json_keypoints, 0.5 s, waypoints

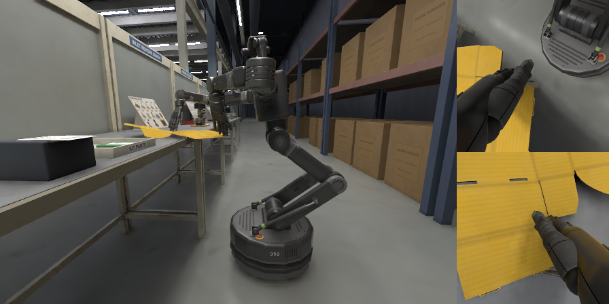R 615 -206 857, -13 -40 -91, 28 86 -42, 29, tips 56 104 74, 27 143 97, 4 153 102, -17 145 97, -41 124 84. L 291 278 848, 24 30 -92, 26 90 36, 28, tips 55 -104 74, 26 -140 101, 5 -154 102, -17 -145 97, -40 -123 85. Base. Camera 137 1257 938, 10 -98 -18, -99 -10 -2
{"right": {"points": [631.0, -157.4, 965.2, 608.1, -226.9, 866.9, 621.7, -184.6, 846.1], "thumb": [55.8, 104.2, 73.9], "index": [27.0, 143.3, 97.1], "middle": [4.2, 153.1, 101.8], "ring": [-17.4, 144.8, 97.4], "little": [-40.5, 123.9, 84.2]}, "left": {"points": [262.1, 242.3, 958.3, 297.6, 299.7, 856.2, 285.2, 256.7, 839.0], "thumb": [55.2, -104.0, 74.3], "index": [26.1, -140.2, 101.0], "middle": [4.6, -153.6, 101.7], "ring": [-17.4, -144.5, 97.1], "little": [-39.7, -123.2, 84.9]}, "base": [0.0, 0.0, 0.000]}

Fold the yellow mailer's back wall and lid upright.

{"right": {"points": [629.9, -158.0, 959.4, 607.5, -227.8, 861.2, 621.4, -185.1, 840.2], "thumb": [56.0, 104.4, 74.2], "index": [26.3, 142.7, 96.9], "middle": [4.6, 153.0, 102.8], "ring": [-17.9, 144.3, 98.0], "little": [-40.6, 124.3, 84.1]}, "left": {"points": [262.7, 241.9, 952.8, 298.0, 299.2, 850.5, 285.5, 255.9, 833.4], "thumb": [55.0, -104.4, 74.7], "index": [26.4, -143.1, 97.2], "middle": [4.7, -153.6, 101.7], "ring": [-17.9, -145.1, 97.6], "little": [-39.8, -123.3, 84.7]}, "base": [0.0, -0.1, 0.000]}
